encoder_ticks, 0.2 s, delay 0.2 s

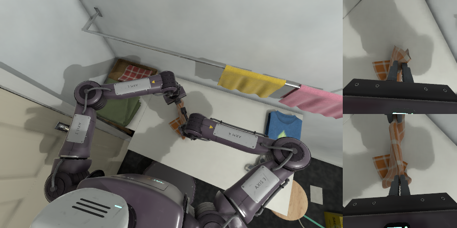R joints 93 42 -104 125 -69 -26 131, 436 -101 162, 38 10 -92, 59 -79 15, 3. L joints 96 9 -106 76 -70 2 15, 558 -10 165, 16 -7 -99, 59 -79 15, 10. Torso joints 779. Base. Camera 215 -129 988, 29 16 -94, 23 -97 -9
3107,2525,862,3473,1265,1747,3542,3,3140,2151,847,2909,1253,2073,2214,10,779,0,0,2048

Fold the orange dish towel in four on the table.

3092,2587,870,3447,1317,1749,3304,6,3122,2182,870,2947,1268,2007,2343,5,780,0,0,2048
